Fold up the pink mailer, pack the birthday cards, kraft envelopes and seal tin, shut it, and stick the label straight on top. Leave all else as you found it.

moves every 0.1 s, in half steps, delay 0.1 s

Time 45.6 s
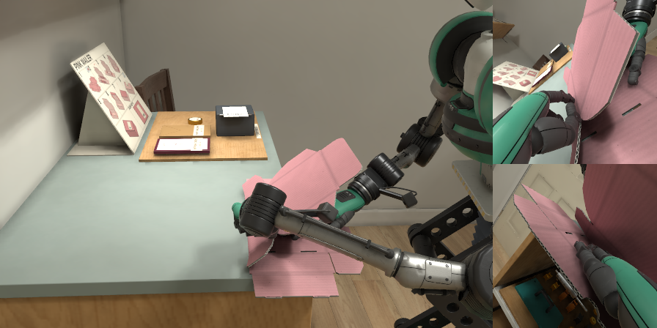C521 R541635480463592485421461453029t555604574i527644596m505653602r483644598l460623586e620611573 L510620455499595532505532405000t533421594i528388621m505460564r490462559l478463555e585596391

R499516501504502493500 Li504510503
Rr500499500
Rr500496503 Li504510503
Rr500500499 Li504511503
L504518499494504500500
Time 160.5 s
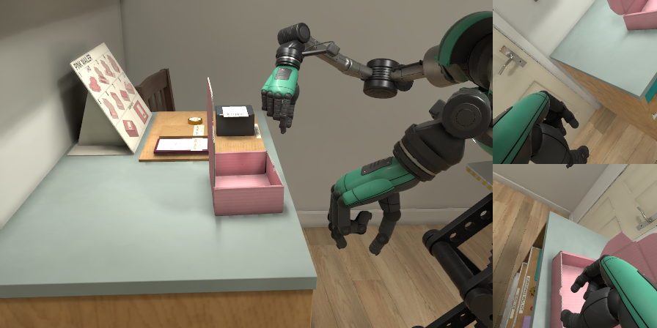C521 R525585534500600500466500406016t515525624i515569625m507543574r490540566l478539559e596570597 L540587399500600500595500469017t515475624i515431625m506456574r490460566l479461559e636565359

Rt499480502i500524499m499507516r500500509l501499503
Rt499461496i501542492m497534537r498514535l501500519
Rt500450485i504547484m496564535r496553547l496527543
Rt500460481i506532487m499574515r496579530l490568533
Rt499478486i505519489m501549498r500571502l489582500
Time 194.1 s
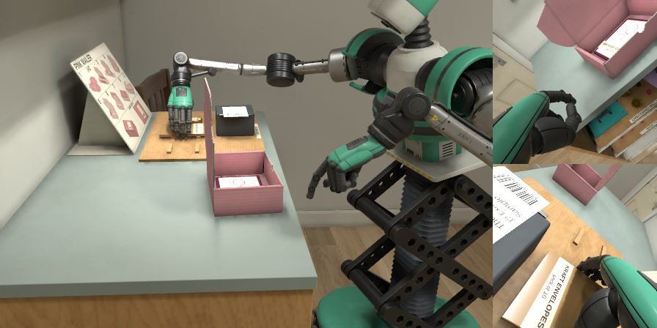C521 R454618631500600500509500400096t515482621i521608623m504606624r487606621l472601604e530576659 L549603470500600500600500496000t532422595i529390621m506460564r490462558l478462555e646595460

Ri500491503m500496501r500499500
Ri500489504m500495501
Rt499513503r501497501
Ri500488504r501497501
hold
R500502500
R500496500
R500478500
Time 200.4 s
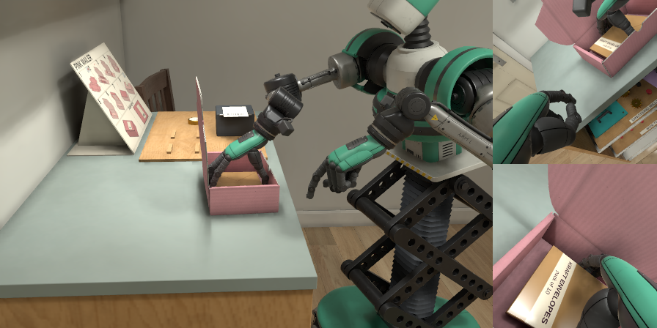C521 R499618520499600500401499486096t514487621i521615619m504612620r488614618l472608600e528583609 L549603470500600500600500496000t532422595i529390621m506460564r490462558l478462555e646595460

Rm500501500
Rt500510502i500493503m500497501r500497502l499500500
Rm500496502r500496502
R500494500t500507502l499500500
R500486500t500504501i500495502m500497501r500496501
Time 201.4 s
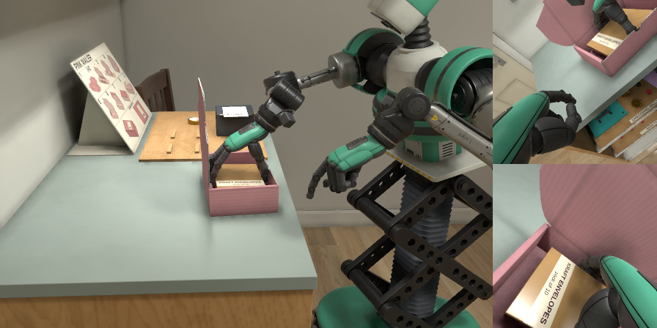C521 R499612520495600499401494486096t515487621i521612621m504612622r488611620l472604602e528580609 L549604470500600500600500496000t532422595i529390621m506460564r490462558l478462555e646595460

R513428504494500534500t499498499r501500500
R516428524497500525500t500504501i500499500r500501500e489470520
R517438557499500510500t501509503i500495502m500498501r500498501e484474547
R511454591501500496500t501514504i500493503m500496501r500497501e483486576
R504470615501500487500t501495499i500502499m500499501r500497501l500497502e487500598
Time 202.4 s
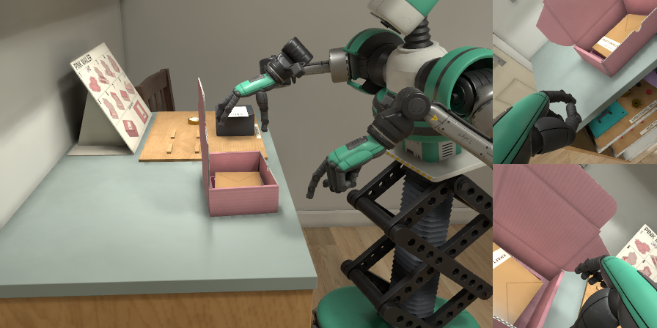C521 R500590556483599497403483482093t515493624i521602625m505601625r488598622l472596607e525575643 L549603470500600500600500496000t532422595i529390621m506460564r490462558l478462555e646595460

R484498592503484486500t500510500i500488500m499489500r500495500l500497501
R493498541t500505500i500496500m500495500r499497500
R497498503501498499500t500505500i500495500m500497500
Rt500505500i500497500r500499500
R501500499t500512500i500493500m500496500
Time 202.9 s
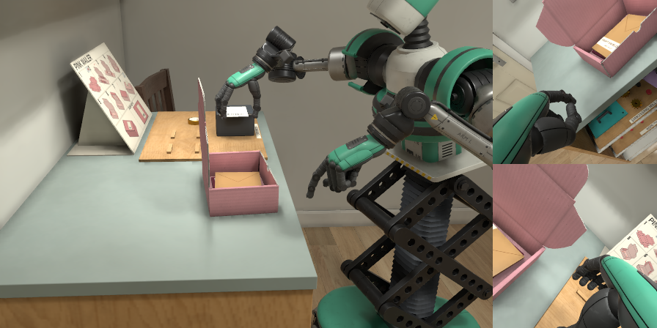C521 R497589574492600498405492471071t515503624i521590626m504588625r487588622l473590609e531574663 L549603470500600500600500496000t532422595i529390621m506460564r490462558l478462555e646595460

R501500501t500502500i500499500m500499500
R499500507500498500500t500498500m500501500
R491498531501494496500
R486498562501488493500m500501500
R476498592501482490500
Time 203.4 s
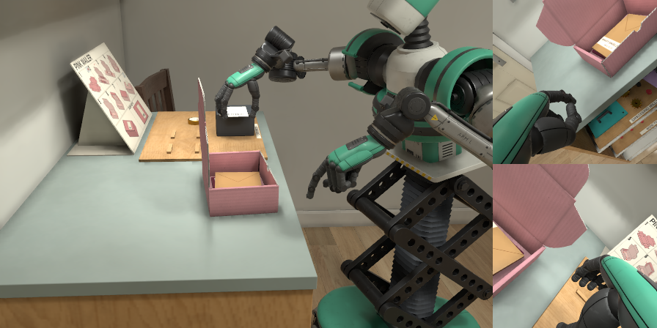C521 R497589576493600499405493469064t515508624i521587625m504587625r488588622l473590609e533574665 L549604470500600500600500496000t532422595i529390621m506460564r490462558l478462555e646595460

R466500610501478490500
R458500616501478493500
R452500613500480497500
R449502607500480500500
R446502607500480500500
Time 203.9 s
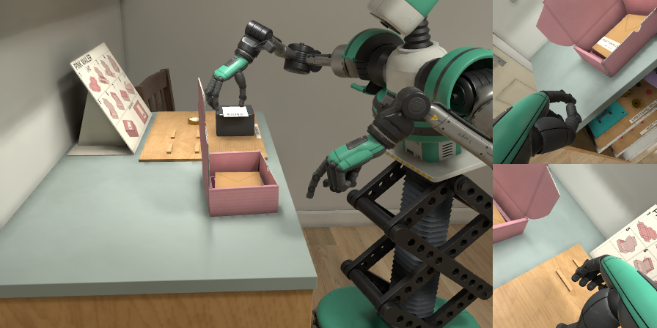C521 R488590603500600500412500452065t515507624i521587625m504587625r488588622l473590609e549570685 L549603470500600500600500496000t532422595i529390621m506460564r490462558l478462555e646595460

R445504606500482500500
R445504606500482500500
R445504606500482500500
R446504607501482501500
R446504607501482501500
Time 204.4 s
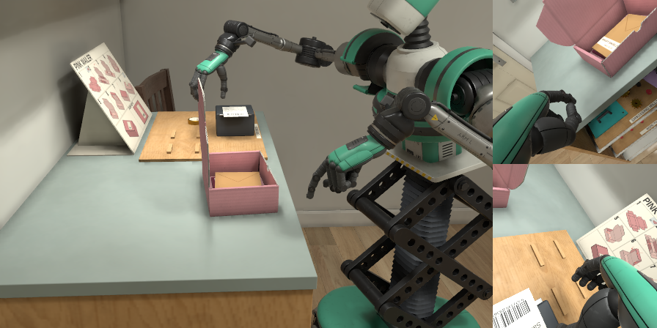C521 R474590630500600499421500438065t515507624i521587625m504587625r488588622l473590609e558567692 L549603470500600500600500496000t532422595i529390621m506460564r490462558l478462555e646595460

R448504606501482501500e486500492
R446504605500482500500
R449502599501482501500
R469504562
R487502524
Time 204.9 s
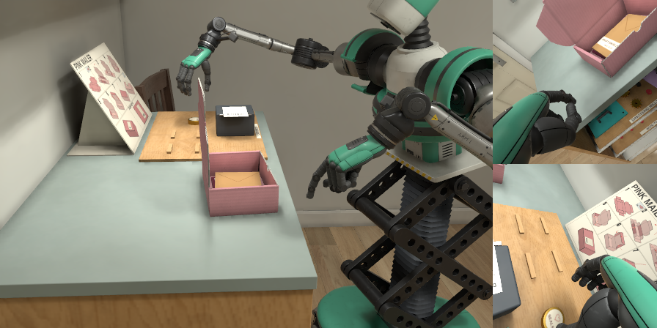C521 R460591657500600499432499427065t515507624i521587625m504587625r488588622l473590609e553568689 L549603470500600500600500496000t532422595i529390621m506460564r490462558l478462555e646595460

hold
R501498499500500500500
hold
hold
hold
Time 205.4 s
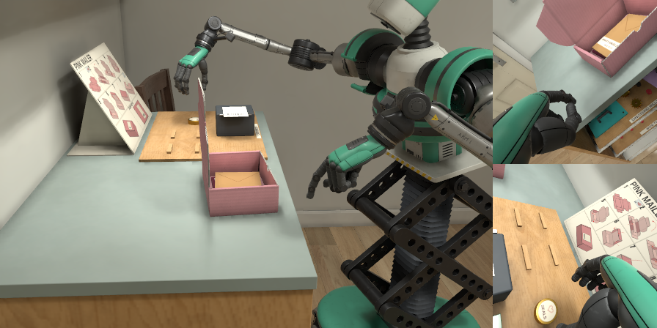C521 R458592660500600499433500426065t515507624i521587625m504587625r488588622l473590609e551568687 L549603470500600500600500496000t532422595i529390621m506460564r490462558l478462555e646595460

hold
R500530500
R501564501
R501582501
R501580501
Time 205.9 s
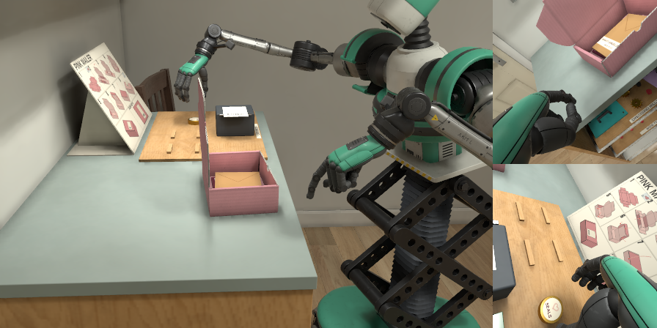C521 R458600660500600500433500426065t515507624i521587625m504587625r488588622l473590609e553569688 L549604470500600500600500496000t532422595i529390621m506460564r490462558l478462555e646595460

R500572500
R501564501
R500550500
R501536501501500501500
R500518500
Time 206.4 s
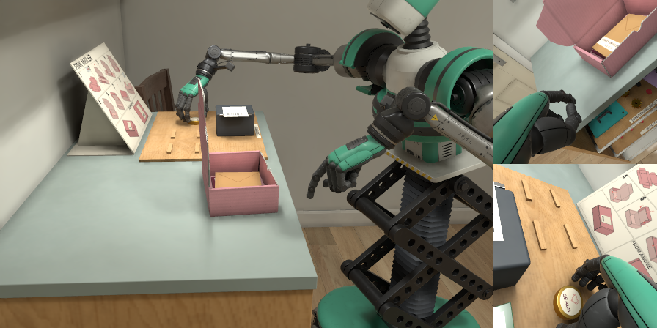C521 R458617660500600499433500426065t515507624i521587625m504587625r488588622l473590609e555573689 L549603470500600500600500496000t532422595i529390621m506460564r490462558l478462555e646595460

hold
hold
Rt500503500i500497500m500497500r500497500l500496500
Rt500508500i500492500m500492500r500492500l500490500
Rt500512500i500488500m500488500r500488500l500487500
Rt500511500i500488500m500488500r500488500l500488500
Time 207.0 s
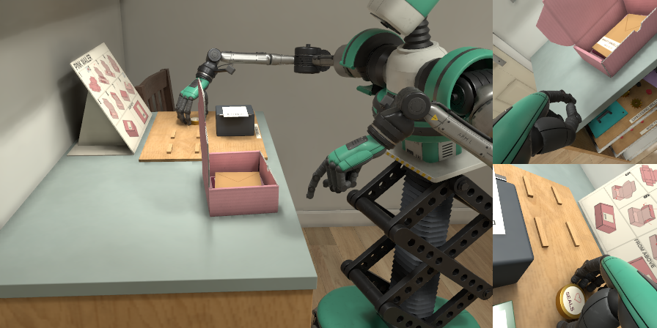C521 R458618660500600500433500426054t515512624i521581625m504581625r488582622l473582609e555573690 L549603470500600500600500496000t532422595i529390621m506460564r490462558l478462555e646595460

Rt500510500i500495500m500493500r500493500l500494500
Rt500501500i500499500m500501500r500496500
Rt501507499i500497499m500500499r500498500
Rt501512498i500494499m500498499
Rt501513498i500493499m500496499
Rt500514497i499490498m500493499r500499500l500499500
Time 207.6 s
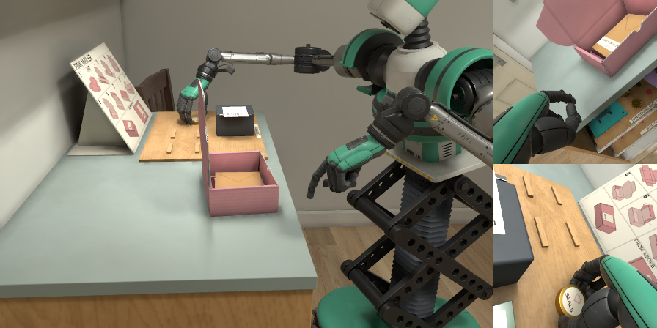C521 R458618660500600500433500426044t515518625i521576625m504577625r488572622l473573609e555573690 L549603470500600500600500496000t532422595i529390621m506460564r490462558l478462555e646595460

Rr500497500l500497500
hold
Rt501515498i500491499
R500496500
R500474500
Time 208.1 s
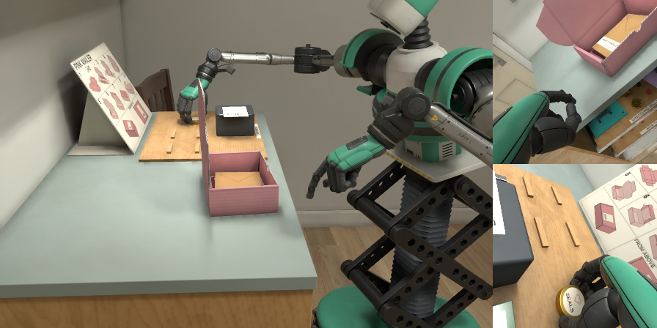C521 R458618660500600500433500426043t515518624i521575625m503575625r488569622l473571609e555573690 L549603470500600500600500496000t532422595i529390621m506460564r490462558l478462555e646595460

R500446500
R500412500
R503392494
R511394475499502499500
R524414448500506497500
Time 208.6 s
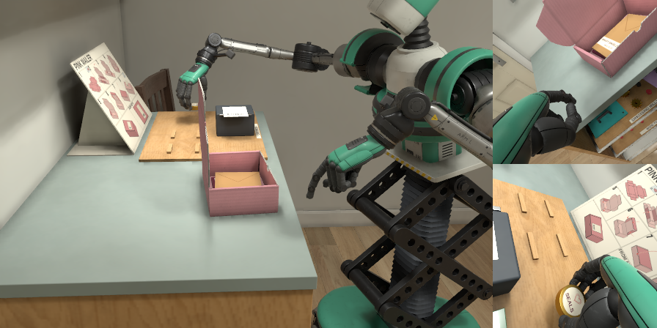C521 R458605660499600500433499426043t515518625i521575625m503576625r488569622l473571609e554570689 L549603470500600500600500496000t532422595i529390621m506460564r490462558l478462555e646595460

R540450415501510499500e516480513
R551480390500512500500
R559498376500514500500
R559500373500514500500
R558500374499516499500
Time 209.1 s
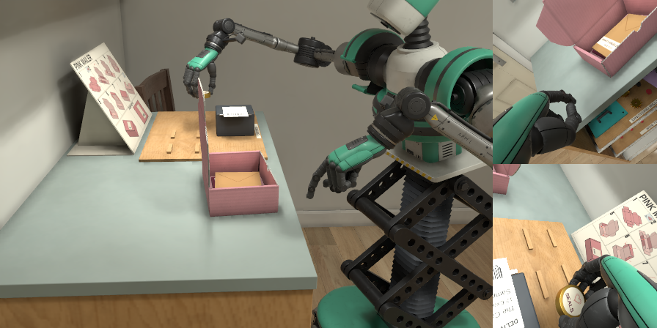C521 R467590641500600500428500431043t515518625i521575625m503576625r488569622l473571609e557567691 L549603470500600500600500496000t532422595i529390621m506460564r490462558l478462555e646595460

R558500374499516499500
R558500374499514499500
R558500374499514499500
R557500373497514500500e442518448
R552500371499514501500e435516435
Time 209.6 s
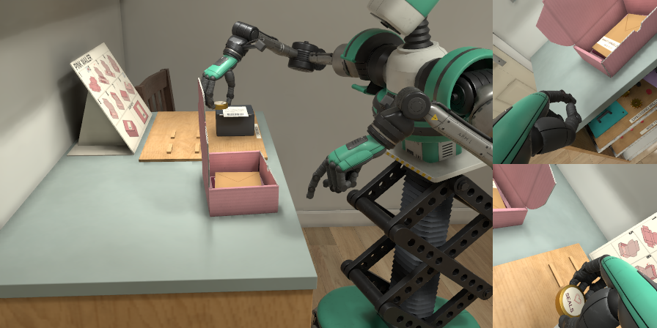C521 R484591606500600500419500442043t515518625i521575625m503576625r488569622l473571609e549571686 L549603470500600500600500496000t532422595i529390621m506460564r490462558l478462555e646595460

R545500373500514503500
R537502373499514504500
R530504374497514506500
R526504373497512506500
R523504373497512506500e453502383
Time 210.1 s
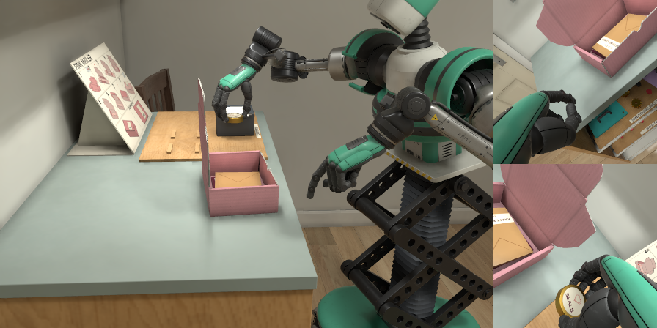C521 R495591573497600499412497453043t515518625i521575625m503576625r488569622l473571609e532575664 L549603470500600500600500496000t532422595i529390621m506460564r490462558l478462555e646595460

R521506374496512507500e463496381
R521506374496512507500e475494378
R517512378497512506500e485498380
R500530407499510501500
R486554441500506497500
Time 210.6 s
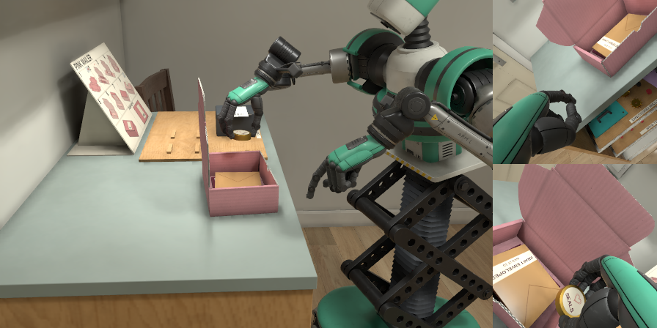C521 R500592544493600497408492462043t515518625i521575625m503576625r488569622l473571609e524575633 L549603470500600500600500496000t532422595i529390621m506460564r490462558l478462555e646595460

R483544475500502497500
hold
hold
R501498501
R500504500
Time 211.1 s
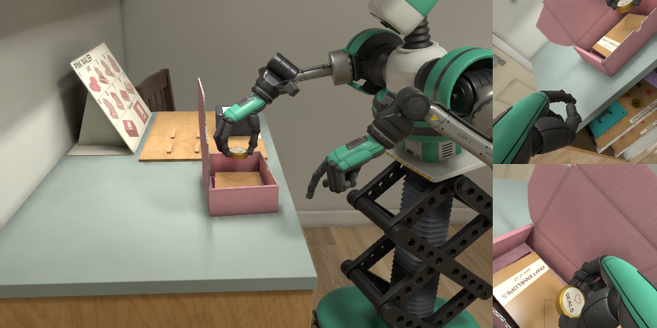C521 R498600533494600497407493465043t515518625i521575625m503576625r488569622l473571609e524578626 L549603470500600500600500496000t532422595i529390621m506460564r490462558l478462555e646595460

R497524500501500496500
R494546500503500492500t500515497m501494498
R494558500503500492500
R496556501504500493500
R499542501
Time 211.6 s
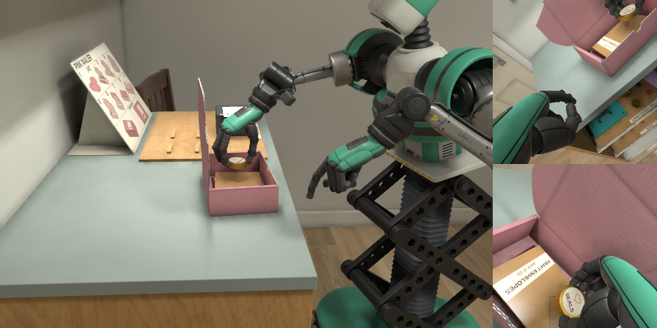C521 R497608532498600499406497465043t515518624i521575625m504576625r488569622l473571609e525581625 L549604470500600500600500496000t532422595i529390621m506460564r490462558l478462555e646595460

R500528500t500511498i499493499m501496499e501506504
R500514500t500504500i500498500m500498500
Rt500499500i500501500m500501500r500501500l500501500
R501500501t500499500i500501500m500501500r500502500l500502500
Rt500499500i500502500m500502500r500503500l500503500
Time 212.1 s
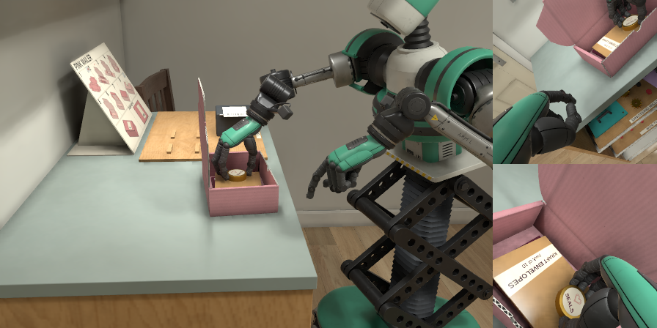C521 R497615532499600500406499465046t515516625i521576626m504577625r488569622l473571609e525583626 L549603470500600500600500496000t532422595i529390621m506460564r490462558l478462555e646595460

Rt500498500i500503500m500502500r500503500l500503500
Rt500494500i500506500m500505500r500507500l500507500
Rt500492500i500510500m500508500r500513500l500514500
Rt501494500i500510500m500506500r500512500
Ri499507499r500508500
Ri499501500l500502500
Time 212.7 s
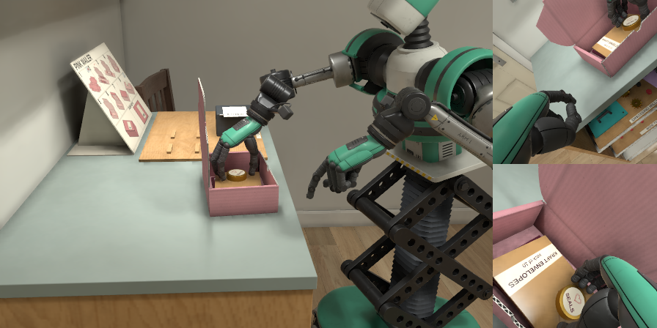C521 R497615532499600500406499465062t515508625i521587626m504585625r488583622l472586609e525583626 L549603470500600500600500496000t532422595i529390621m506460564r490462558l478462555e646595460

Rt500501500i500497500
Rt500501500m500501500
hold
hold
R501476499m500501500
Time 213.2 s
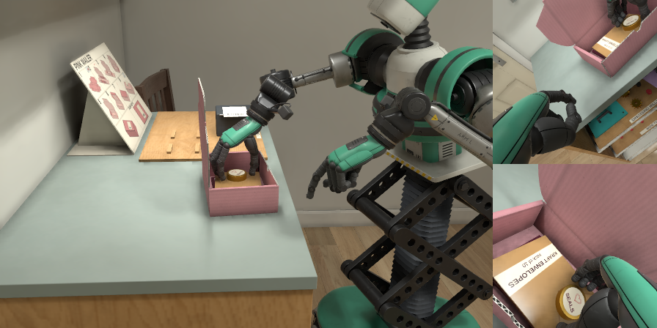C521 R497615533499600500406499465062t515508625i521586625m504585625r488586622l472588609e525583626 L549603470500600500600500496000t532422595i529390621m506460564r490462558l478462555e646595460

R504448501499500501500
R517418506496498510500
R527406518493494518500
R533414550490482518500e494474565
R527432583492470514500e503482610 L499496504
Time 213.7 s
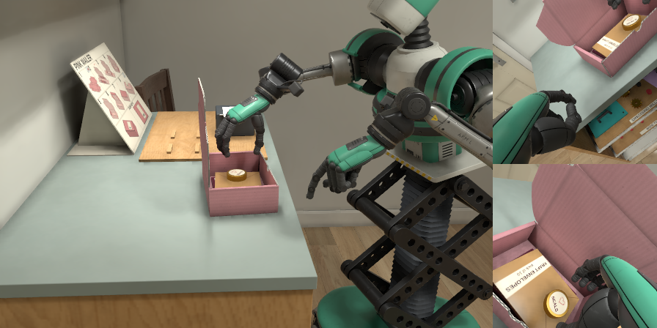C521 R501598535491600496408490462062t515508625i521586625m504586625r488586622l472588609e524579627 L549604470500600500600500496000t532422595i529390621m506460564r490462558l478462555e646595460

R514456607490462513500m500499500 L489486520499504496500
R503470613487458513500 L480476534499506493500
R494490596489464511500 L476472538499506493500
R489500574489470508500 L477474537500506494500e480416472
R484506558489476508500 L479476533500506494500e473436479
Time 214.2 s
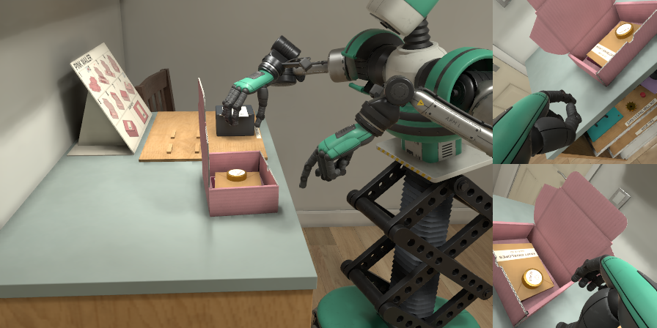C521 R502590559482597483426475437062t515508625i521586625m504585625r488586622l472588609e531578661 L545599476505600499600495492000t532422595i529390621m506460564r490462558l478462555e642586455

R483506559489476508500 L479476533500506494500e446490491
R480512574486470511500 L470468547500506492500e402542504
R476512589482462513500 L460458562499510490500e377540510
R474512590482464513500 L460456562499510490500e384516514
R477510579483470511500 L469462554497510492500
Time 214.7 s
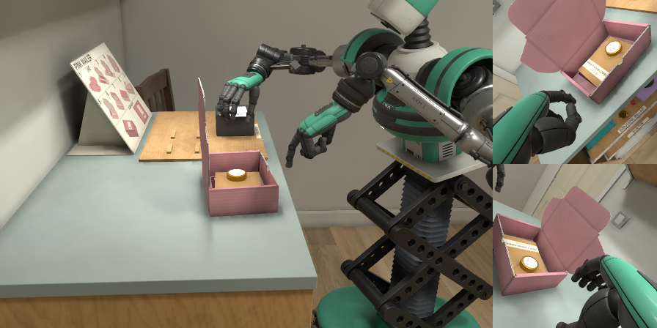C521 R498592574480593468446462425062t515508625i521586625m504585625r488586622l472588609e550573686 L539592486511599498598489487000t532422595i529390621m506460564r490462558l478462555e624583454

R479506566486474511500 L473466544499508493500
R482506552490480510500 L480476534500506494500e442488513
R487502530494488506500 L487486518e473486504
hold
hold
